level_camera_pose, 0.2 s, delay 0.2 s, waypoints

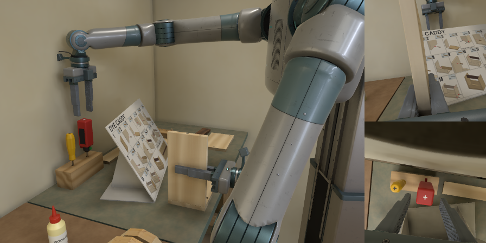R -378 275 1017, -4 100 1, 34 0 94, 62. L -5 402 792, -94 -1 35, 35 0 94, 15. Base. Camera 538, 0 30 95, 100 0 0
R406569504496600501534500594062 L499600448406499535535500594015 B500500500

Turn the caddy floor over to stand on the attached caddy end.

R406569504496600502534500594062 L499600448406499535535500594046
